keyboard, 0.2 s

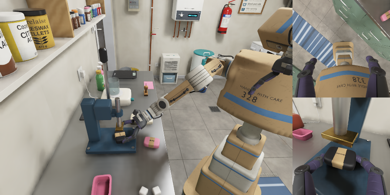R -112 621 590, -80 42 -44, -48 0 88, 72, tips 0 -47 146, 0 42 146. L 462 307 475, -2 100 -6, -73 2 68, 126, tips 0 75 146, 0 -74 147. Camera 663, 1 55 83, 100 -3 0

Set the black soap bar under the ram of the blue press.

R> thumb 0 -31 5 index 0 43 12
